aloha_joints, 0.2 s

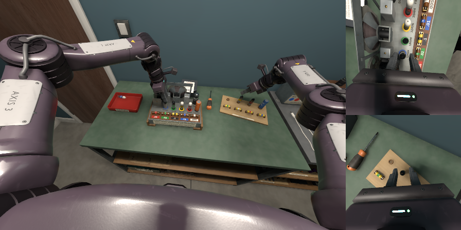R joints 88 28 -110 20 -54 34 66, 741 -394 106, 41 24 -88, 50 -86 0, 31. L joints 105 25 -112 73 -66 26 54, 593 98 150, 1 -25 -97, -100 -3 0, 33. Torso joints 726. Base. Camera 132 7 608, 60 7 -80, 11 -99 0
[1.829, 0.428, -1.950, 1.278, -1.159, 0.453, 0.943, 0.30, 1.543, 0.492, -1.927, 0.344, -0.939, 0.595, 1.146, 0.28, 0.726, 0.000, 0.000, 0.000]

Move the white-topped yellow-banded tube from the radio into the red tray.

[1.810, 0.471, -1.864, 1.330, -1.124, 0.432, 1.040, 0.27, 1.542, 0.489, -1.931, 0.340, -0.937, 0.599, 1.148, 0.28, 0.726, 0.000, 0.000, 0.000]
